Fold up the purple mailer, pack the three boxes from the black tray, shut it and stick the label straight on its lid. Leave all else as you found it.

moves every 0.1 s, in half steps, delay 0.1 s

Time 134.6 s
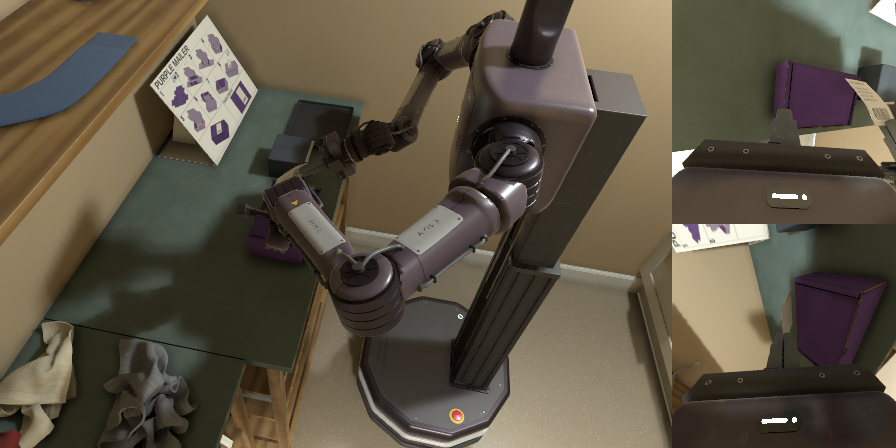C549 R484718475417556497556582486000e573681552 L474727433481589542520462590000e518643340

R482496441496502489500e471538448
R499498482
hold
R506500502
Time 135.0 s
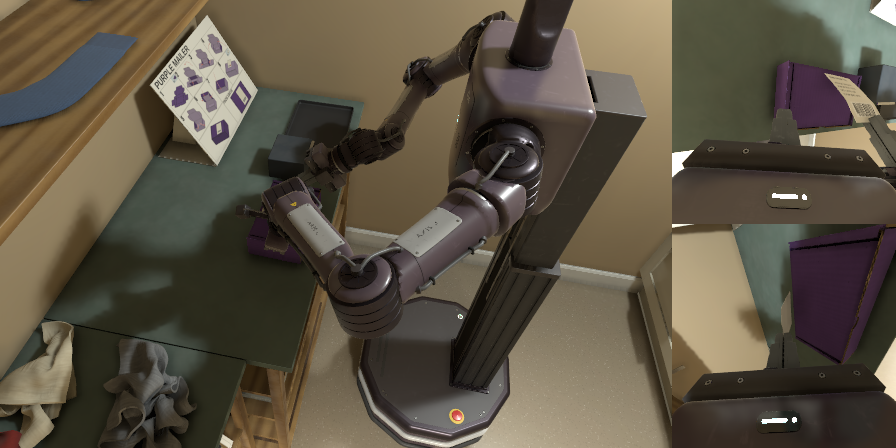C549 R481717467420560497559579484000e569685546 L474727433481589542520462590000e518643340

hold
R502502501 L503500502
R504508511 L511500516
R508518523 L520498530
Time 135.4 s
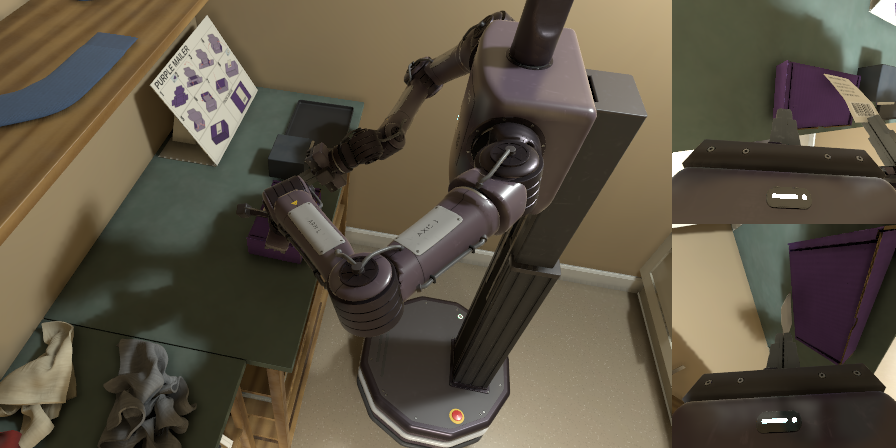C549 R481718468420560497559579484000e570686546 L474727435481589542520462590000e517643341

R509524524 L516498525
R510528517
R510532507
R513534500
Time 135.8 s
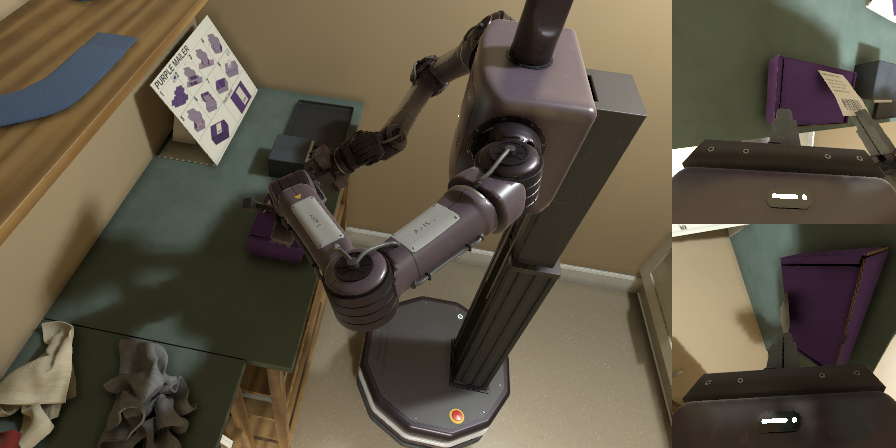C549 R482725472420560497560579484000e574686548 L476727438481589542521462590000e516644342

R516532495
R521530496e500500497
R520532497e500500497
R517534498e501506496
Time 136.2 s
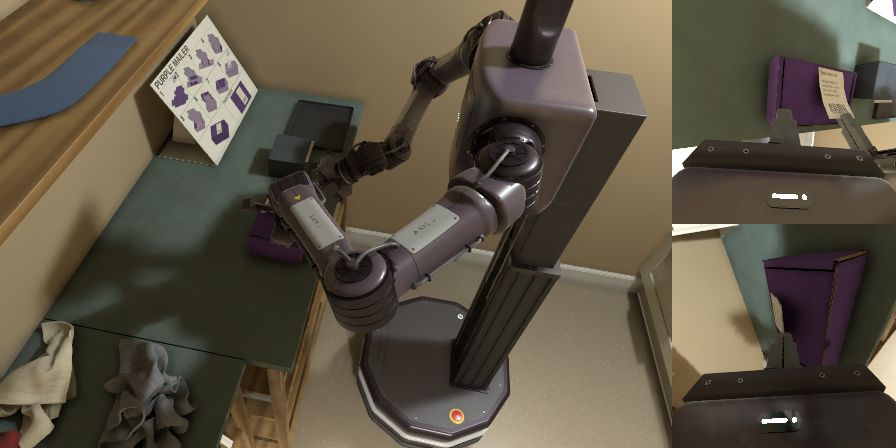C549 R486732471420560497559579484000e574686547 L476727438481589542520462590000e516643342

R515534496e503510492
R514530498e505508494
R510518497
R506506499
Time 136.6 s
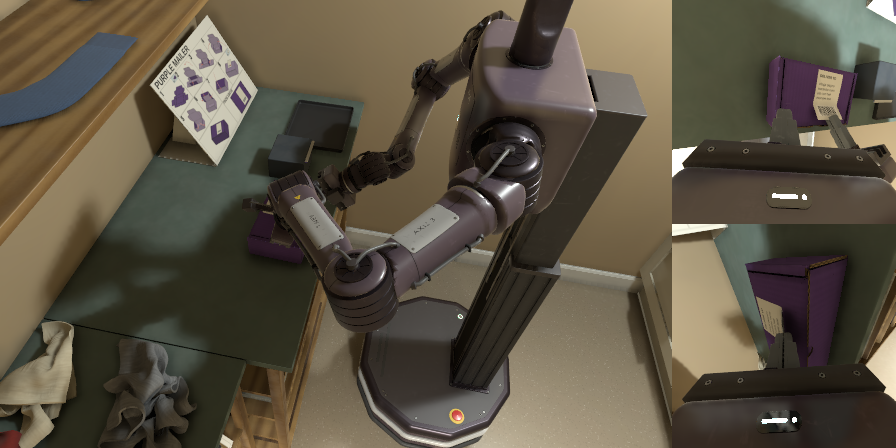C549 R488738470420560497559579484000e574688546 L476727438481589542520462590000e516644342

hold
hold
L487504548501500496500
L472510591500502493500e443508587
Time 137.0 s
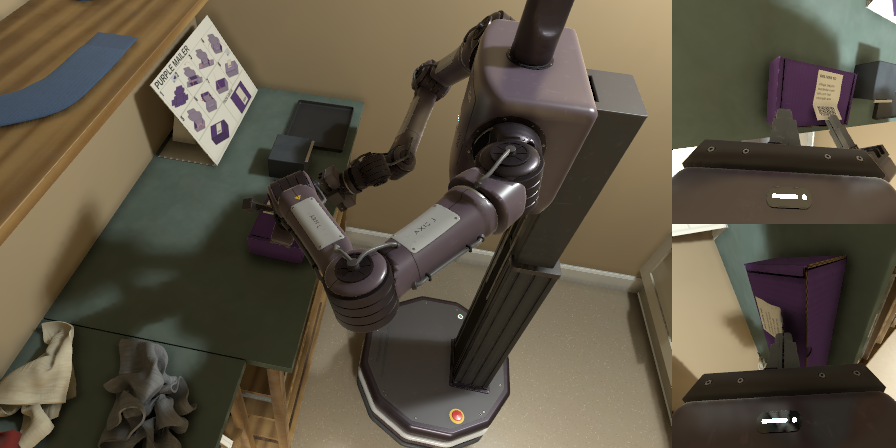C549 R488738470419559497559579484000e574688546 L475727441482589542520461590000e514644345

L466512612502504491500
L466510609500504493500
L468510606502502494500
L470512600503502492500e474512608
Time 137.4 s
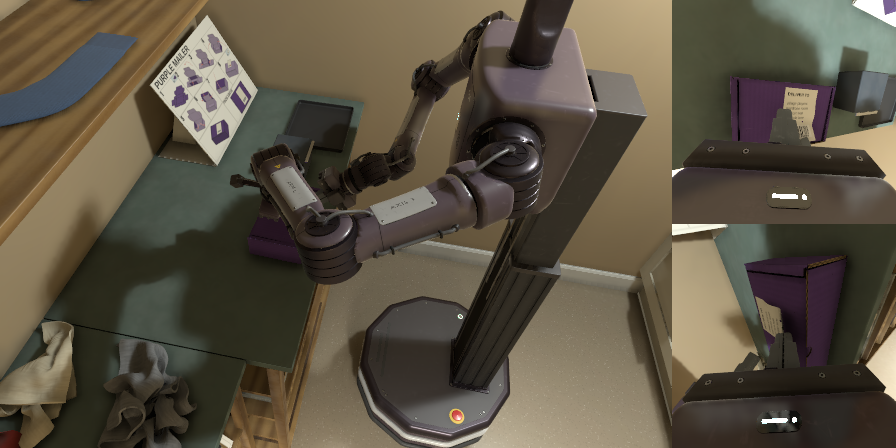C549 R488738470420559497559579484000e574688545 L468730462488590543520460589000e505646363

L477530578502502494500e486516592
L483546552502502497500e495524574
L494548525
R503502500500500497510 L498534506
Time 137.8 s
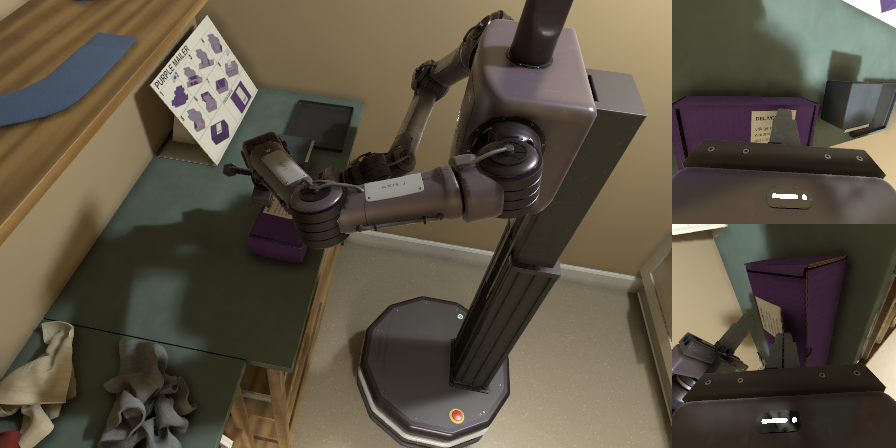C549 R488738470420559497559579484000e574688545 L463739478493589544520458588000e502652385

L502518497
hold
hold
hold
